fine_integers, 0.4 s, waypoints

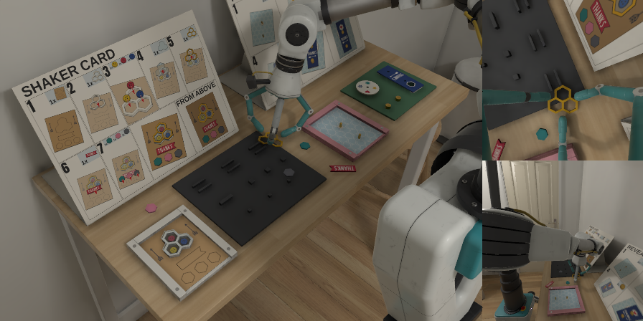R 536 -147 -5, -1 22 -97, 65 -74 -17, 48, tips 0 -30 168, 26 15 168, -26 15 168. Camera -87 468 808, 54 -46 -71, -65 -76 0
53590,-14727,-491,-27461,-10089,-1061,4786,0,-3030,16785,2641,1518,16783,-2610,1524,16783

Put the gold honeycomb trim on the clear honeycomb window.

53550,-14501,-1358,-27443,-10169,-1104,4577,0,-2782,16783,2447,1418,16782,-2418,1426,16781
